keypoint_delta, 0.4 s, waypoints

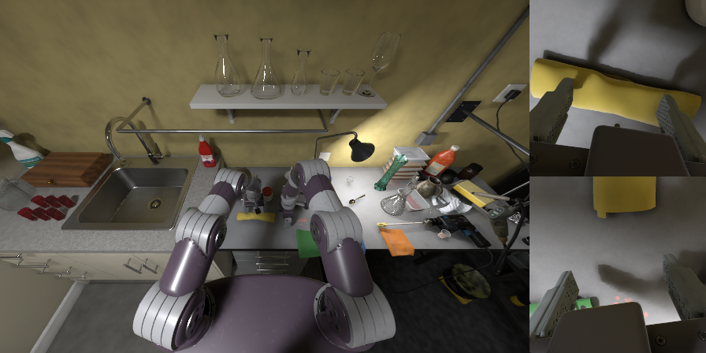R 113 844 466, 0 100 0, -1 0 100, 94. L -53 845 508, 0 100 0, 100 0 6, 92. Base. Head 0 48. Camera 1694, 0 75 67, 100 0 0

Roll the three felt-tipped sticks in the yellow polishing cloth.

R499500500501500504501500495 L502504502501500498501501500 B500500500 E497499
